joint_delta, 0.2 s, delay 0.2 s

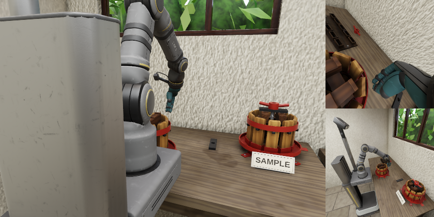R joints -8 17 -9 112 28 33 -32, 481 58 193, -26 8 -96, 94 24 -23, 0, tips 13 31 102, 21 42 105, 4 40 105. Torso joints 582. Base. Camera -388 -269 444, 89 37 -26, 38 -93 0

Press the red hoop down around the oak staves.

R638605571429603615184500t504527486i495485493m499486490 B500500500
